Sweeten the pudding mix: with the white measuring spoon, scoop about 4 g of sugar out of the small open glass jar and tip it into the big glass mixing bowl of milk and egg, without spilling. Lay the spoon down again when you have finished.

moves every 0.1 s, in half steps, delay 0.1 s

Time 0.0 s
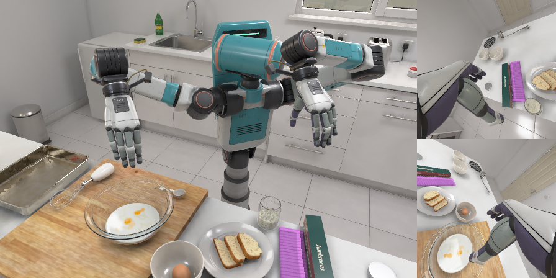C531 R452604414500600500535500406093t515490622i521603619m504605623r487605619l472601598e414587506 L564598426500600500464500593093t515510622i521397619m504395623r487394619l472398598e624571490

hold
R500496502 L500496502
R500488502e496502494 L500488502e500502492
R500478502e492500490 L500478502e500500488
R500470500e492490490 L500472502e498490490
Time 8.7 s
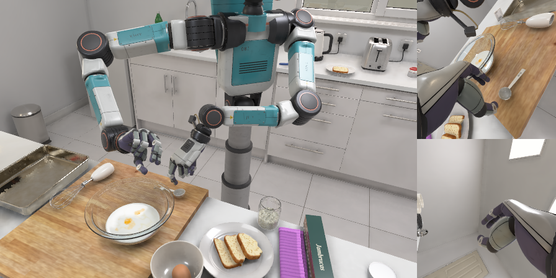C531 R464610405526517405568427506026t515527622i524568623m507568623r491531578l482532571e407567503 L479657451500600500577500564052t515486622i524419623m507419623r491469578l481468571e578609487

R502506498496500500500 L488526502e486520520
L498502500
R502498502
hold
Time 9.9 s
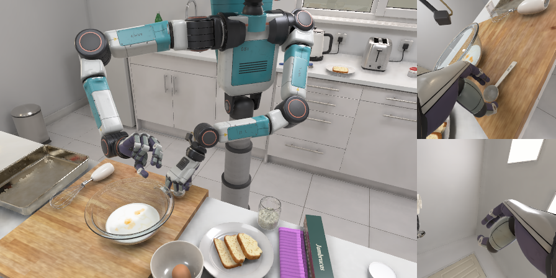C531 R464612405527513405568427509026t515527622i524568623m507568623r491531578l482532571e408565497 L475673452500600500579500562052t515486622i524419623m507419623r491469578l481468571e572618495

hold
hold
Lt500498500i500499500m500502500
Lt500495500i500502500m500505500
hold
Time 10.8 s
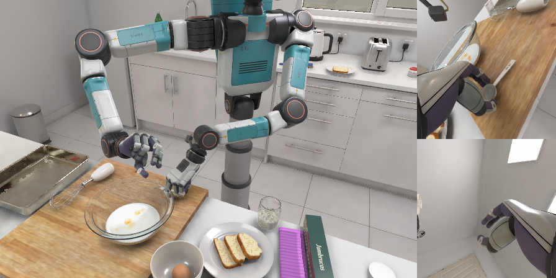C531 R464612405527513405568427509026t515527622i524568623m507568623r491531578l482532571e408565497 L475674452500600500579500562041t515481622i524422623m506427623r491469578l481468571e572618496

Lt500497500i500506500m500505500
Lt500496500i500507500m500505500
Lt500495500i500507500m500505500
Lt500495500i500507500m500505500
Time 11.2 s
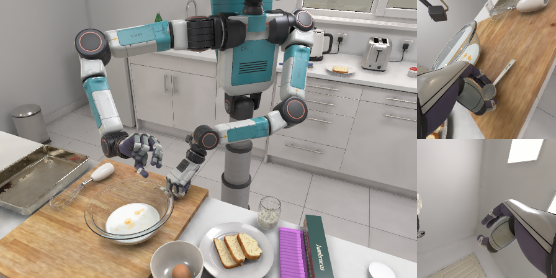C531 R464612405527513405568427509026t515527622i524568623m507568623r491531578l482532571e408565497 L475674452500600500579500562033t515479622i524429623m506432623r491469578l481468571e572618496

Lt500500499i500507500m500499500
Lt500495499i500503499m500502499
Lt501491498i499503499m500503499r500501496l501500497
Ll502501496
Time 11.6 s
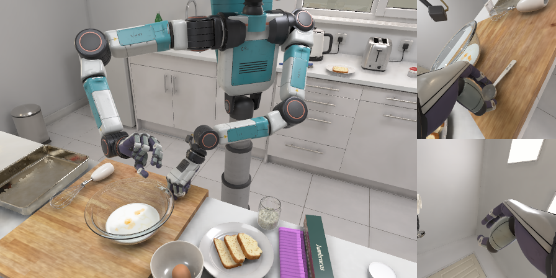C531 R464612405527513405568427509026t515527622i524568623m507568623r491531578l482532571e408565497 L475674452500600500579500562031t515479622i524433623m507434623r491469578l481468570e572618496

Lt501493498m500502499r500501496
Lt501494499r500501496l501500497
Lr500501496
Ll501500498
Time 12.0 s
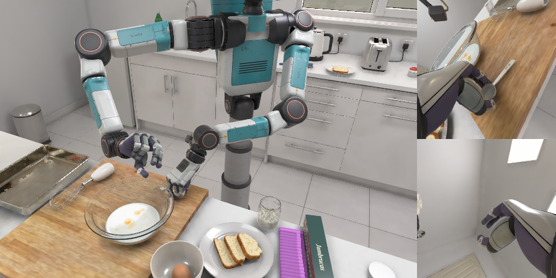C531 R464612405527513405568427509026t515527622i524568623m507568623r491531578l482532571e408565497 L475674452500600500579500562030t515478622i523432623m507434623r492470573l482469565e572618496

L500496500
L502484502r500500497
L504468502
L508460502l501500500
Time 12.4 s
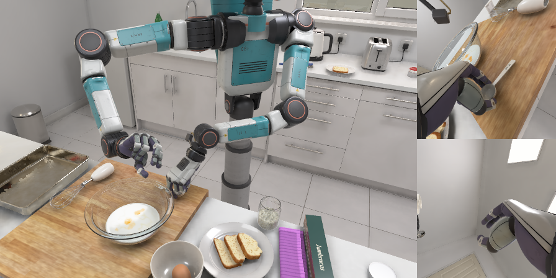C531 R464612405527513405568427509026t515527622i524568623m507568623r491531578l482532571e408565497 L476671452500600500579500562030t515478622i523432623m507434623r492470571l483469564e573618495

L514456502502500502500l501500500
L530456494504494508500
L550458484504486516500r500500498l501500500
L566462476504480522500t500493499m500503500l501500499e578508506
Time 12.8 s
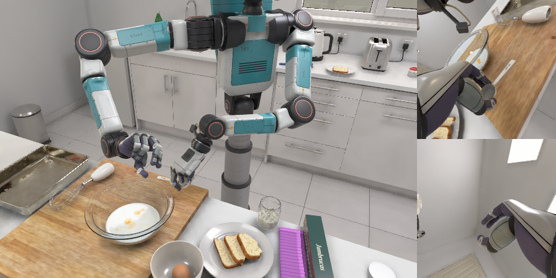C531 R464612405527513405568427509026t515527622i524568623m507568623r491531578l482532571e408565497 L482661450493600501575504566030t515478622i523432623m507434623r492470570l483469563e581618494

R504498504 L572464472506476526500i500504499r500500497e588496502
R516500514 L572468470508476528500e584498512
R530504526e502490492 L568472470508476528500m499503499e572510526
R540506536e502488488 L566476472508476528500
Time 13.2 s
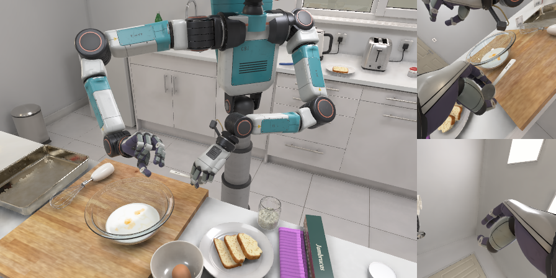C531 R468612407527513405568427509026t515527622i524568623m507568623r491531578l482532571e408564497 L497654444473596503560515579029t515478622i524433623m507434623r492471569l483469562e599619497

R546508542e502490488 L564476470506476528500
R548506544e504494482 L558476470506476528500
R550506542e506496476 L552478472508476528500
R552508538e508500474 L548480470508476528500
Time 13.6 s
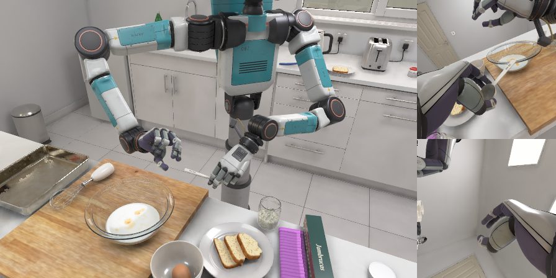C531 R478614417527513405568427509026t515527622i524568623m507568623r491531578l482532571e409562493 L509648437452588501540521589029t515478622i524433623m506435623r492471569l483469562e610622505

R554510534e512506468 L544480470506476528500
R554512528 L542480472506476526500e508524540
R556514524 L542482472506476526500e502526540
R558520520e524524458 L538484472506476528500
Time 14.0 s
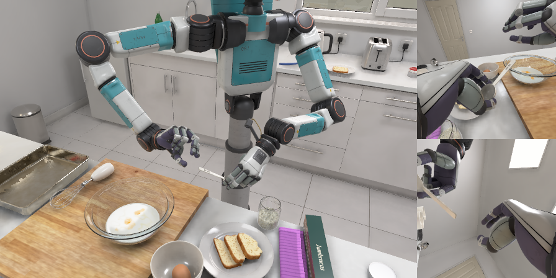C531 R490617423527513405568427509026t515527622i524568623m507568623r491531578l482532571e413564485 L518644430435576495519522596029t515478622i524433623m506435623r492471569l483469562e612626513

R558524518e526534458 L536484474506478526500
R556526518 L532488478506480522500
R552522516 L526490482504484518500t502493498l501500500
R544518514 L514494490502490510500
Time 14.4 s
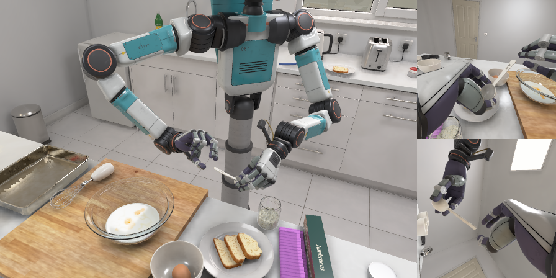C531 R503622427527513405568427509026t515527622i524568623m507568623r491531578l482532571e419572476 L525641425424564487500520598029t515477622i524433623m506435623r492471569l483469562e612629519

R534514512
R518508506
L498500502
hold
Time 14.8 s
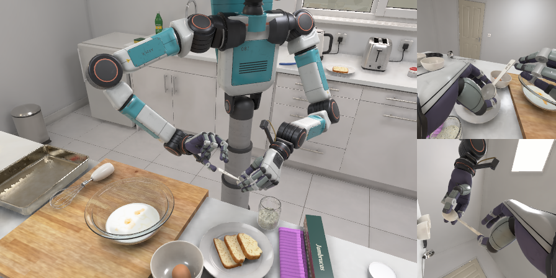C531 R507625428527513405568427509026t515527622i524568623m507568623r491531578l482532571e422575472 L526640424423563486498520598029t516477622i524433623m506435623r492471569l483469561e612630519

hold
R504500488502502500500t500501500i500499500m500499500
R508500476506506502500t500502500m499500500 Lt500493499
R510500472508510502500t500506499i500497500m500498500r500499498l501500499
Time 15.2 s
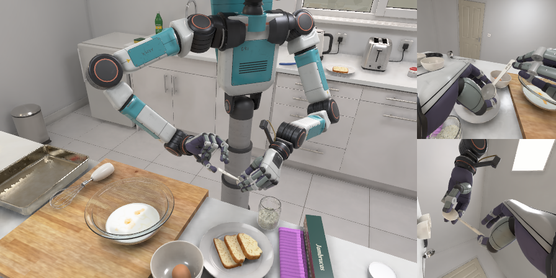C531 R508625426526514404568427507025t515527622i524567623m507568623r491531578l482532571e422575472 L525640425424563486498520598029t516477622i524433623m506435623r492471569l483469561e611630519

R508500476506510502500t500502500i500498500r500500499l501500500
R506500480506508502500t500502500
R506500484t500506498i500497499m500497499r500499497l501500498
R504500492502502500500t500499500i501500500m500501500r501500500l500501501
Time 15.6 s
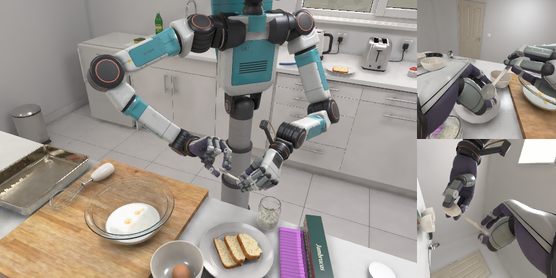C531 R509625421519520404569428499020t515531622i524565623m507566622r491531578l482532570e423576470 L525640425424563486498520598029t515477622i524433623m506435623r492471569l483469561e611630519

Rt500503500i500498500m500499500r500500499l501500500
R500498500t501506498i499497499m500497499r500499496l501500497
Rt500498501i500501500m500500501r500500501l500500501
Rt499500501i500499500m500498501
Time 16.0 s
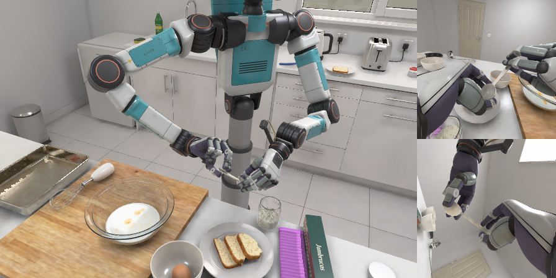C531 R510625420519520404569428498014t516534621i524563622m507564622r492531577l482532569e424576470 L525640425423563486498520598029t515477622i524433623m506435623r492471569l483469561e612630519

Rt499500502m500497501
Rt500503501i500498500m500495500
Rt500504500i500498500m500495500
Rt500505500i500498500m500495500
Rt500505500i500498500m500495500
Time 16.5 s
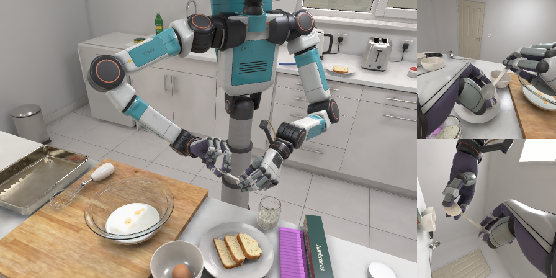C531 R510625420519520404569428498008t515537622i524561623m507559623r492531578l482532570e424576470 L525640425424563486498520598029t515477622i524433623m506435623r492471569l483469561e612630519

Rt500504500i500496499m500495500
Rt500505500i500496499m500495500
Rt500500499i500496499m500500499
Ri500501500
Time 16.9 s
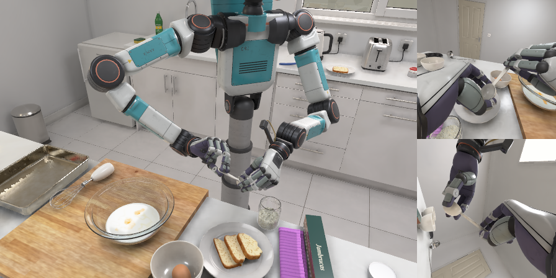C531 R510625420519520404569428498001t515540623i524557622m507555624r492531578l482532570e424576470 L525640425424563486498520598029t515477622i524433623m506435623r492471569l483469561e612630519

Ri500501500
hold
Ri500502501
hold
Rt500499500
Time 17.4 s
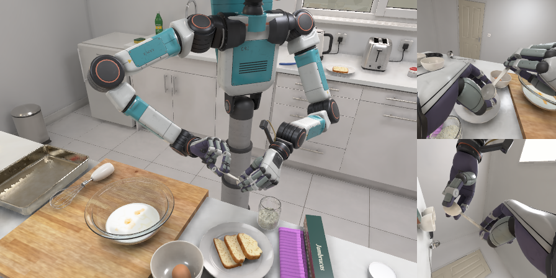C531 R510625420519520404569428498003t515539622i524558622m507556623r492531578l482532570e424576470 L525640425424563486498520598029t515477622i524433623m506435623r492471569l483469561e612630519

Ri500498499
Ri500496499
Ri500499500
Ri500502501
Ri500501500
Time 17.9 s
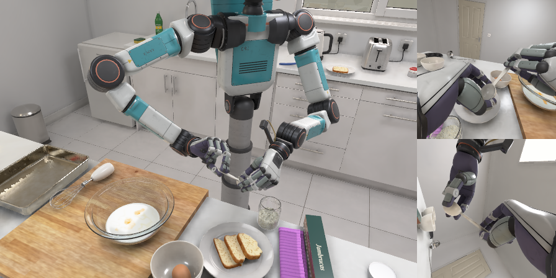C531 R510625420519520404569428498004t515538622i524558622m507556623r492531578l482532570e424576470 L525640425424563486498520598029t515477622i524433623m506435623r492471569l483469561e612630519

Ri500497499
hold
Ri500502500
Ri500504501
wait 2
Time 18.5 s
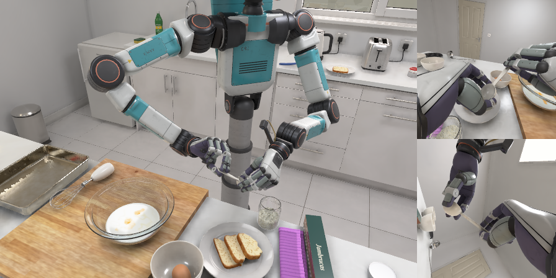C531 R510625420519520404569428498005t515538622i524560622m507556623r492531578l482532570e424576470 L525640425424563486498520598029t515477622i524433623m506435623r492471569l483469561e612630519

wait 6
Rt500501500i500504501
Rt501505498i499501500m499498499r500500498l501500499
Rt500501500i500502500m500499500r500500499l501500500
Rt500499500i500497499m500501500
Ri500498500
Ri500499500
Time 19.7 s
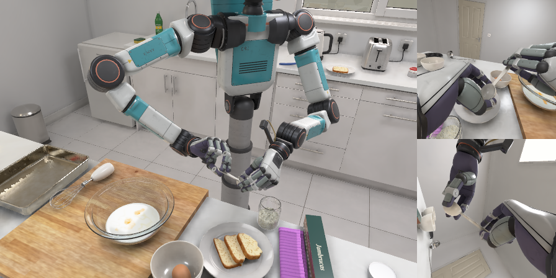C531 R510625420519520404569428498005t515539622i524561622m507556623r492531578l482532570e424576470 L525640425424563486498520598029t515477622i524433623m506435623r492471569l483469561e612630519

hold
Rt500499500i500498499
Ri500496499
Ri500499500
Ri500501500
hold
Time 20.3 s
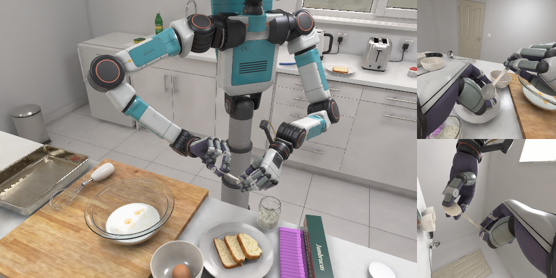C531 R510625420519520404569428498005t515537622i524557622m506557622r492531578l482532570e424576470 L525640425424563486498520598029t515477622i524433623m506435623r492471569l483469561e612630519

Rt500499500i500497499
Ri500496499
hold
Ri500503501
Ri500501500
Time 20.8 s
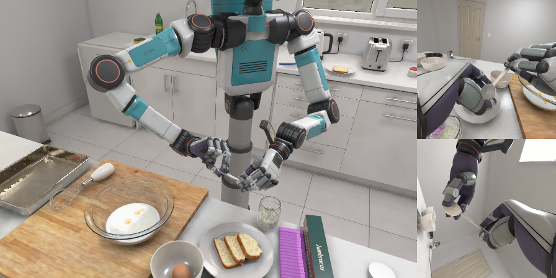C531 R510625420519520404569428498005t515536622i524556621m506557622r492531578l482532570e424576470 L525640425424563486498520598029t515477622i524433623m506435623r492471569l483469561e612630519

Ri500497499
Ri500497499
Ri500503501
hold
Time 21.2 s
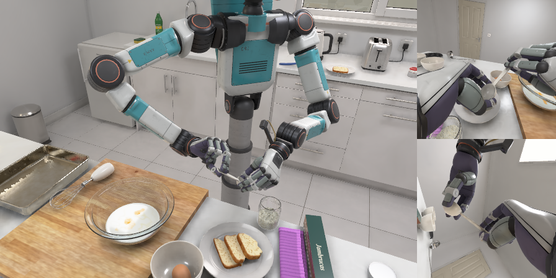C531 R510625420519520404569428498005t515536622i524555621m506557622r492531578l482532570e424576470 L525640425424563486498520598029t515477622i524433623m506435623r492471569l483469561e612630519

hold
Ri500498499
Ri500496499
Ri500497499
Ri500503501
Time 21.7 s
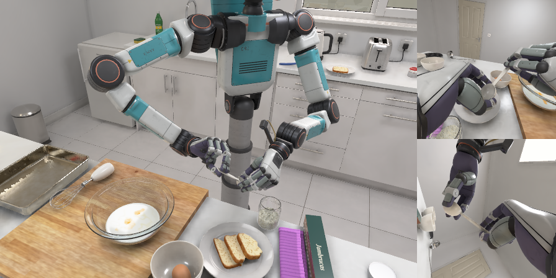C531 R510625420519520404569428498005t515536622i524555621m506557622r492531578l482532570e424576470 L525640425424563486498520598029t515477622i524433623m506435623r492471569l483469561e612630519

Ri500502500
Ri500503501
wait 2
Ri500498500
Ri500496499
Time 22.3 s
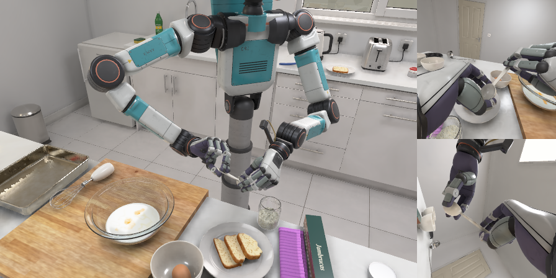C531 R510625420519520404569428498006t515536622i524558622m506557622r492531578l482532570e424576470 L525640425424563486498520598029t515477622i524433623m506435623r492471569l483469561e612630519

Ri500496499
Ri500496499
Ri500496499
Rt500503500i499500500m500499500
Rt501508498i499498500m500496499r500499497l501500498
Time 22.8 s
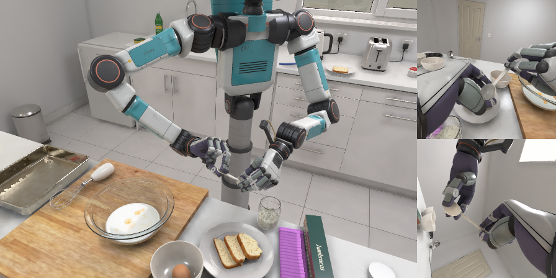C531 R510625420519520404569428498004t515537622i524554621m506557622r492531578l482532570e424576470 L525640425424563486498520598029t515477622i524433623m506435623r492471569l483469561e612630519

Rt502512496i499496499m499494498r500499496l501499496
Rt501510496r500499496l502499496
Rt501510496i499494498m499495498r500499496l502499496
Rr500499496l502500496
Rm500496498r500499496l501499496 Lt500496499i499502500m500502499
Rr500499496l501499496 Lt500499500i500501500m500501500r500500499l501500500
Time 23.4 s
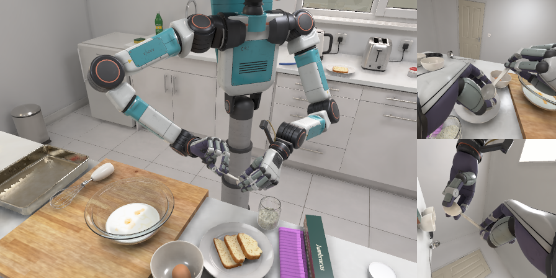C531 R510625420519520404569428498000t515540621i524554621m506554622r492529572l484530563e424576470 L525640425424563486498520598029t515477622i524432623m506434623r492471569l483469561e612630519

Rr500499496l500500497 Lt500501500i500499500m500499500r501500500l501500500
Rr500499496 Lr499500500l500500501
Rr500499496l500501498 Lt500501500i500499500m500499500r499500500l500500501
Lt500501500i500499500m500499500l499500500
Rr500500497l500501498 Lt500504500i500496500m500496500l501500500
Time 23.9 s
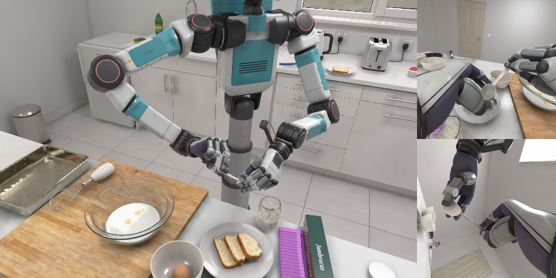C531 R510625420519520404569428498000t515540621i524554621m506554622r492528567l483531558e424576470 L525640425424563486498520598032t515479622i524431623m506433623r492471569l482470561e612630519

Lt500506500i500492500m500490500r500499503l500499502
Li500492500m500489500r500499504l501500505
Rr499501498 Lt500502500r499498505
Lr499499503l500500505
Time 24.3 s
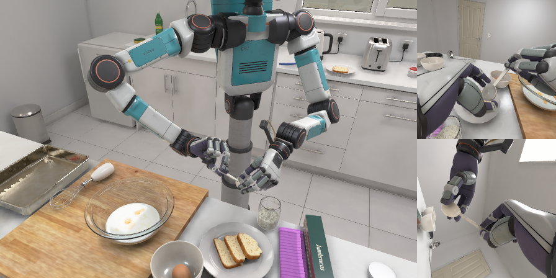C531 R510625420519520404569428498000t515540621i524553621m506554622r492528565l483531557e424576470 L525640425423563486498520598047t515484622i524422623m506422623r492469573l483470565e612630519

Li500499500r499499503l500499502
L504494502t500501500i500498500m500499500l500499502
L516480504t500503500i500496500m500496500r500500502l500499502
L532470506l500499502
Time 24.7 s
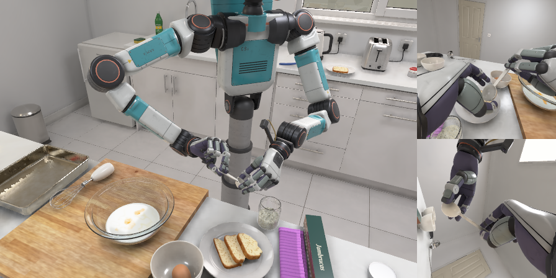C531 R510625420519520404569428498000t515540621i524553621m506554622r492529565l483531556e424576470 L526639425424563486498520598049t515485622i524421623m506420623r491469576l482469568e612630520

L546474508r500500501l500499502
R506500502498500504500 L558486508502496498500l500499502
R520500504492494514500 L576498508508490492500
R534500506486488522500 L590504508512484488500
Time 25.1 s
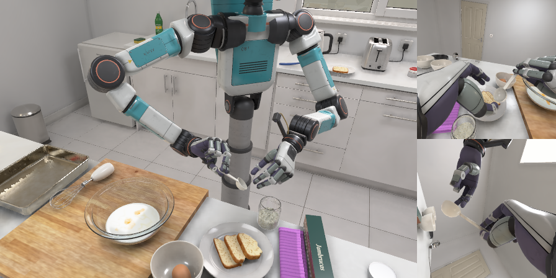C531 R512625420520518404573431502000t515540621i524553621m506554622r492529565l483531556e424576469 L540635426426565485495517598055t514487622i524418623m506417623r491468578l481468570e622627523

R540502508482486526500 L596506505512478484500
R544504510480486528500t500509497i498494498r500500498e516500480 L598510503514476482500
R542506510482488528500 L596510501516476480500
R544506510482486528500 L594510501516474480500
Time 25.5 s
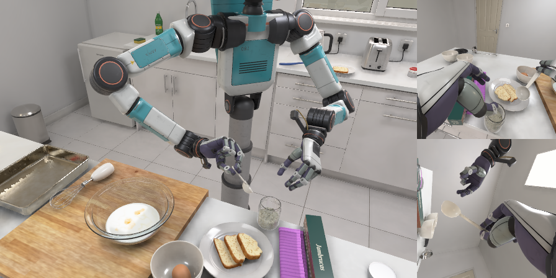C531 R520626422526510404583447517000t514539621i523553621m506554622r492529564l483531556e427576466 L560637427436575481481509598055t515487622i524418623m506417623r491468578l481468570e628625528

R546506512482486528500 L592508501516474480500e530480506
R546508514482486528500 L590510502516474480500
R546510514482486530500 L580508500514478482500
R548510514482486530500 L562506502512484486500
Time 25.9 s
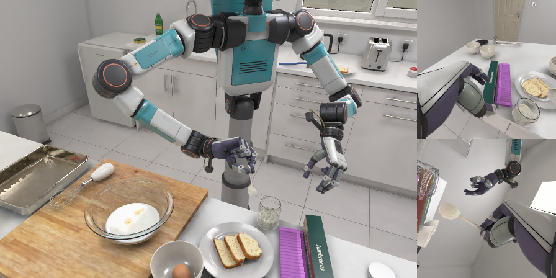C531 R532628425535503406590473533000t514539621i523552620m506554622r492529564l483531556e431577462 L582640427454586480462501592055t515487622i524418623m506417623r491468578l481468570e635620530

R548512514482484528500 L534502502506490492500
R548514516482484528500e526500476 L510500500
R544516518482486528500e526500476 L498500502500500500500
R542516520482486526500e526502478
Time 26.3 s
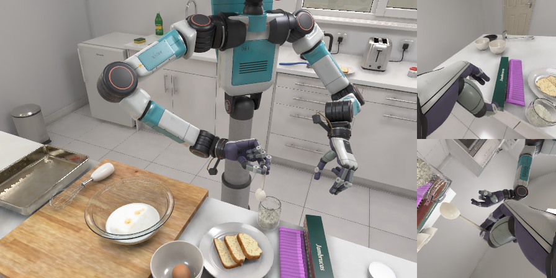C531 R543631428545498411589498545000t514539621i523552620m506554622r492529564l483531556e436578458 L587641428457588480458500591055t515487622i524418623m506417623r491468578l481468570e636619530

R538516514486488524500 L500498500
R530512506490492518500
R516506504494496508500 L500500500
R504500504498498502500
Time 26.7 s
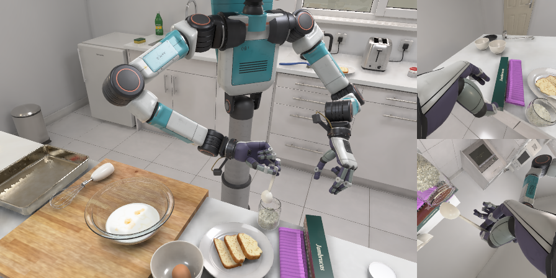C531 R549634430551497414585514550000t514539621i523552620m506554622r492529564l483531556e440579454 L587641427457588480458500591055t515487622i524418623m506417623r491468578l481468570e636619530

hold
L500498500
R498500500 L500498500
R498500502502504496500
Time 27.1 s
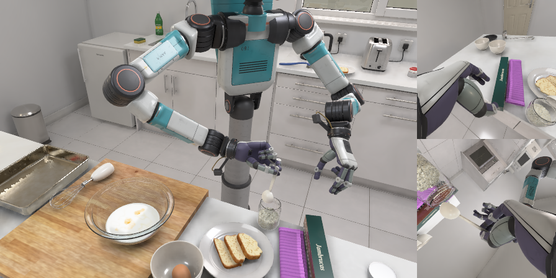C531 R549633431552497414585514551000t514539621i523552620m506554622r492529564l483531556e440578454 L587641427457588480458500591055t515487622i524418623m506417623r491468578l481468570e636619530

R500500502504506490500
R504500502504506488500
R504500502502506490500
R502504502500506494500
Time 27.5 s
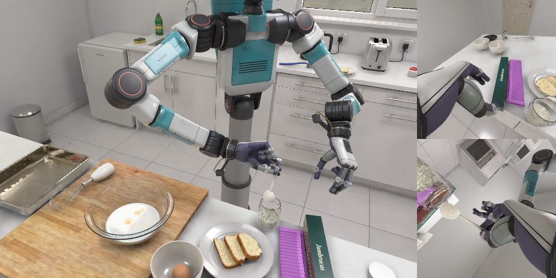C531 R550634431547495412588506547000t514539621i523552620m506554622r492529564l483531556e442581454 L587641427457588480458500591055t515487622i524418623m506417623r491468578l481468570e636619530

R500510502
R502522504496500502500
R502532504494500504500
R502540504494500506500e520518492
